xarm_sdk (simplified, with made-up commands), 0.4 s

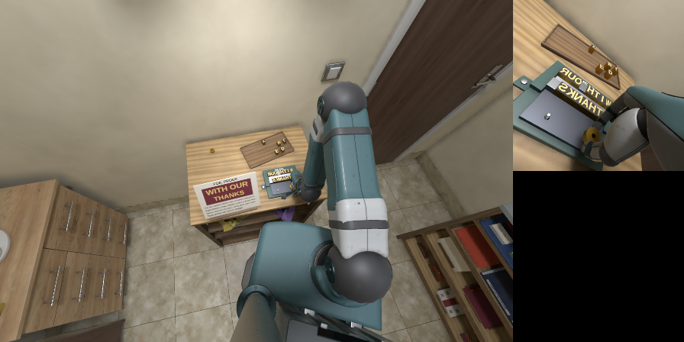R 407 113 47, -2 0 -100, 96 27 -2, 11, tips 15 29 124, 16 64 125, 7 45 63. Base. Head 14 63. Camera 1 188 950, 44 11 -89, 24 -97 0
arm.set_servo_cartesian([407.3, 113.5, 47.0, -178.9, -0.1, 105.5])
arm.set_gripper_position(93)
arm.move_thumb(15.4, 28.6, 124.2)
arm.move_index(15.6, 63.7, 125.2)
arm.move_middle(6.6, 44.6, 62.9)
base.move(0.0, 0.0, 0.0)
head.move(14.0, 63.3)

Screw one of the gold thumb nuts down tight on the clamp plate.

arm.set_servo_cartesian([407.4, 112.7, 42.4, -178.9, -0.3, 105.6])
arm.set_gripper_position(0)
arm.move_thumb(16.1, 38.3, 122.0)
arm.move_index(16.9, 54.0, 122.4)
arm.move_middle(6.6, 44.8, 63.0)
base.move(0.1, 0.0, 0.0)
head.move(13.9, 63.2)
